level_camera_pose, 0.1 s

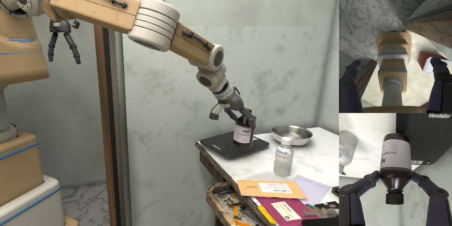R 251 299 837, 56 75 34, -51 0 86, 52, tips 0 -35 146, 0 33 146. L -399 110 1015, 0 100 0, 87 0 -48, 126, tips 0 75 146, 0 -74 147. Camera 430, 0 30 95, 100 0 0
R563575459556575534449500586052t500500500i500500500 L400528504500600500587500452126t500500500i500500500

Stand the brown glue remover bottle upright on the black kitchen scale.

R561575474556571542441499580037t500515497i500479495
